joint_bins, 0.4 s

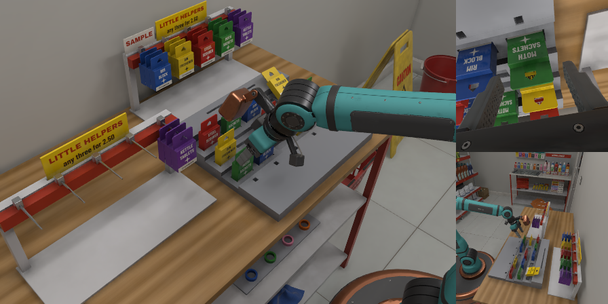R joints 2 -18 121 -11 49 23, 569 -49 117, 46 -16 -88, 34 94 0, 69. Camera 313 716 854, 28 -68 -68, -91 -40 2

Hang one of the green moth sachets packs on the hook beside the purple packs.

129 128 129 128 126 127 159
